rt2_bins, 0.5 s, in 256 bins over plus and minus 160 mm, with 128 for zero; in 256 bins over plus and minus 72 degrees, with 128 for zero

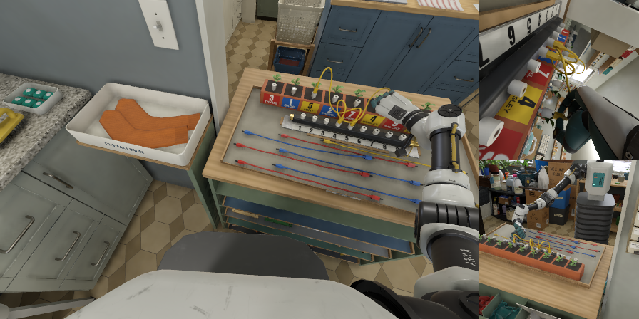R 669 -488 123, 91 -29 -29, 33 94 11, 0, tips 15 35 106, 19 57 109, 6 45 64, -10 43 56, -22 42 51. Base. Head 3 57. Camera 68 0 631, 53 3 -85, 6 -100 0

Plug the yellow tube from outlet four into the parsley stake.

0 131 127 139 128 128 128 233 126 113 134 125 144 135 128 127 134 128 128 133 128 128 131 128 128 128 128 128
